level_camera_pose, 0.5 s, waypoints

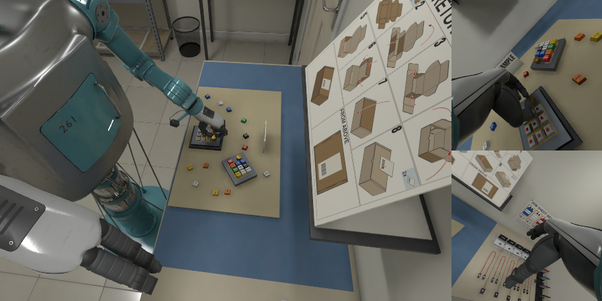R -142 289 69, 0 100 0, 95 0 -32, 96, tips 15 -12 123, 21 106 124, 4 106 125. L -66 777 588, 0 100 0, -99 0 13, 0, tips 18 -35 107, 18 -57 108, 7 -43 74. Base. Camera 818, -3 83 56, 100 3 0
R465572267500600500595500468096t500500500i500500500m500500500 L483694397500600500401500513000t500500500i500500500m500500500 B500500500

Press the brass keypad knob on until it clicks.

L483697397500600500401500513000t500498500m499500500
